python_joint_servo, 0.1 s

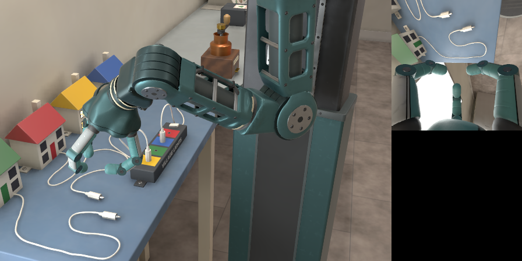R joints 35 -14 137 -48 -93 -101, 249 -246 154, 23 -34 -91, 55 82 -17, 42, tips 0 -29 137, 25 14 137, -25 15 136. Torso joints 796. Base. Camera 766 247 606, -77 -42 -48, -48 88 0
arm.servo_j([0.616, -0.245, 2.383, -0.840, -1.627, -1.769])
arm.gripper.move(0.042)
arm.move_thumb(0.000, -0.029, 0.137)
arm.move_index(0.025, 0.014, 0.137)
arm.move_middle(-0.025, 0.015, 0.136)
torso.move(0.796)
base.move(0.000, 0.000, 0.000)

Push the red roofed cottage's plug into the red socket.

arm.servo_j([0.836, -0.081, 2.270, -0.707, -1.755, -1.984])
arm.move_index(0.025, 0.015, 0.136)
base.move(0.000, 0.000, -0.001)
